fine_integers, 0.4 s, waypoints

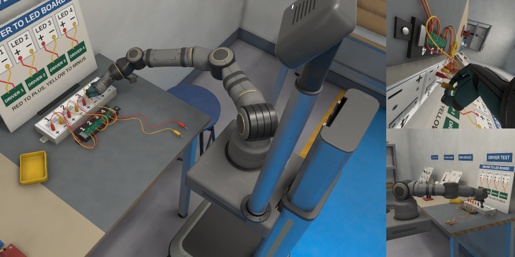R 668 111 81, 79 32 -53, -35 94 5, 2, tips 15 28 90, 15 48 92, 6 37 56. Base. Camera -154 730 1117, 32 -54 -78, -81 -58 7
66794,11109,8126,-3517,21077,2629,234,1523,2765,9045,1528,4785,9205,565,3734,5560,0,0,0

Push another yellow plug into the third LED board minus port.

66806,11174,6290,-3620,21053,2441,0,1543,3108,8920,1637,4461,9060,566,3742,5502,-8,0,2
